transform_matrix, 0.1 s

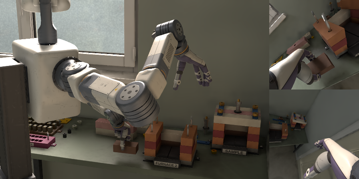R 420 -381 491, 0 0 -100, 100 0 0, 96, tips 15 -12 123, 21 106 124, 4 106 125, -13 107 122, -28 104 102. L 418 65 80, 0 0 -100, -72 -70 0, 48, tips 15 -15 124, 23 -77 125, 7 -77 125, -10 -40 60, -21 -39 54. Base. Camera -459 -1431 896, 50 81 -30, 85 -53 0
right matrix: 0.001 1.000 -0.001 0.420 1.000 -0.001 0.001 -0.381 0.001 -0.001 -1.000 0.491; gripper: 0.096; thumb: 0.015 -0.012 0.123; index: 0.021 0.106 0.124; middle: 0.004 0.106 0.125; ring: -0.013 0.107 0.122; little: -0.028 0.104 0.102
left matrix: 0.695 -0.719 0.005 0.418 -0.719 -0.695 -0.002 0.065 0.004 -0.002 -1.000 0.080; gripper: 0.048; thumb: 0.015 -0.015 0.124; index: 0.023 -0.077 0.125; middle: 0.007 -0.077 0.125; ring: -0.010 -0.040 0.060; little: -0.021 -0.039 0.054
base: 0.000 0.000 0.000

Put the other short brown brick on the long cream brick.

left matrix: 0.695 -0.719 0.003 0.428 -0.719 -0.695 -0.001 0.063 0.003 -0.001 -1.000 0.127; gripper: 0.033; thumb: 0.019 -0.056 0.111; index: 0.022 -0.056 0.120; middle: 0.006 -0.057 0.119; ring: -0.010 -0.041 0.057; little: -0.021 -0.040 0.052
